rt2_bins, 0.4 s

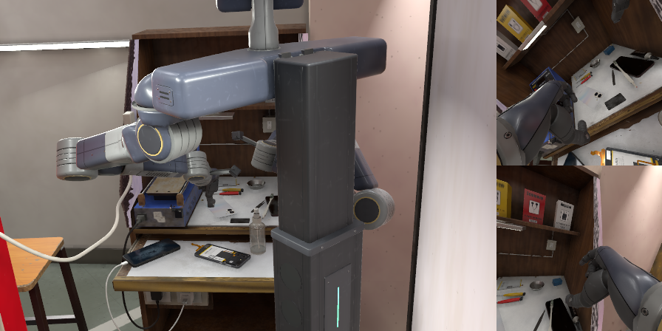R 337 -279 1024, 63 -38 -68, 15 -80 58, 47, tips 15 4 124, 15 89 125, 6 43 74, -10 40 66, -22 39 60. L 413 -104 901, 21 -19 -96, -68 67 -28, 26, tips 16 -18 106, 16 -75 108, 7 -44 74, -10 -40 66, -22 -39 59. Camera -769 680 1524, 74 -58 -35, -63 -78 -5

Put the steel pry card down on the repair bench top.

0 128 128 128 128 128 128 130 128 128 128 128 128 128 128 128 128 128 128 128 128 128 128 128 130 129 125 126 129 186 128 128 128 128 128 128 128 128 128 128 128 128 128 128 128
